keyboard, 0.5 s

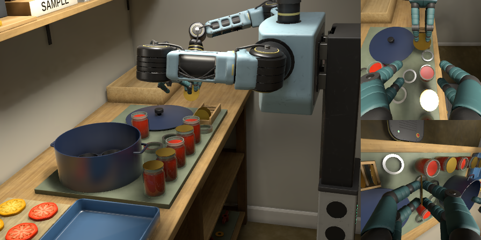R 8 580 1786, -16 86 -48, -26 -51 -82, 0, tips 19 -7 130, 19 8 131, -19 8 131, -19 -8 131. L -38 527 1655, 21 71 67, 95 0 -31, 65, tips 19 41 131, 19 -40 131, -19 -41 131, -19 41 131. Base. Camera 777, -2 37 93, 100 6 0

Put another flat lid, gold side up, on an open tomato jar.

R> a19 r13 s48 k9 j3
